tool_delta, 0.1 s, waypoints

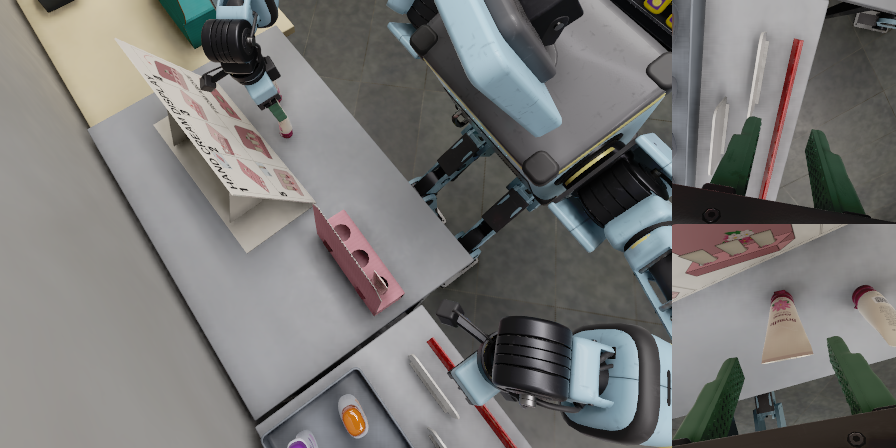R -156 785 562, 19 98 10, -47 0 88, 66. L 186 671 22, 0 100 0, 83 0 56, 36. Base. Camera 920, -3 94 34, 100 3 0

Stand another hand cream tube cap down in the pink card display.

R493500526500499502500 L500501499501500501500 B500501501
